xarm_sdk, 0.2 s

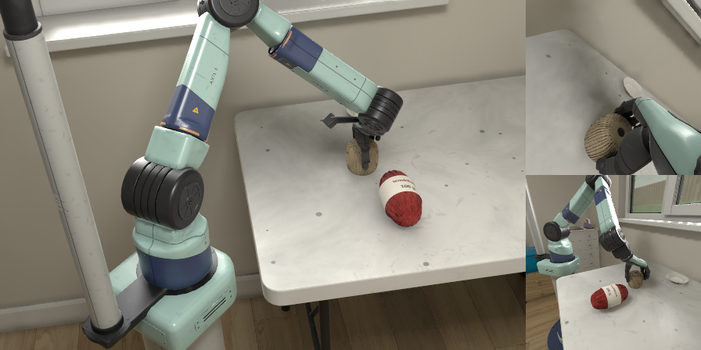R 539 -114 54, 4 3 -100, 75 66 5, 66, tips 15 7 124, 21 88 126, 3 88 125, -12 82 122, -27 84 109. Camera -697 -869 1125, 60 52 -61, 61 -79 -7
arm.set_servo_cartesian([538.5, -114.2, 54.5, 176.9, 0.1, 131.2])
arm.set_gripper_position(583)
arm.move_thumb(15.2, 7.1, 124.5)
arm.move_index(21.1, 88.4, 125.5)
arm.move_middle(3.4, 87.6, 125.4)
arm.move_ring(-12.4, 82.1, 121.7)
arm.move_little(-27.4, 83.6, 108.9)

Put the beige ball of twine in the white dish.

arm.set_servo_cartesian([544.6, -110.5, 85.5, 176.9, 0.1, 131.3])
arm.set_gripper_position(451)
arm.move_thumb(16.1, 23.7, 123.5)
arm.move_index(20.3, 76.4, 125.5)
arm.move_middle(3.7, 81.4, 124.9)
arm.move_ring(-12.4, 81.9, 121.7)
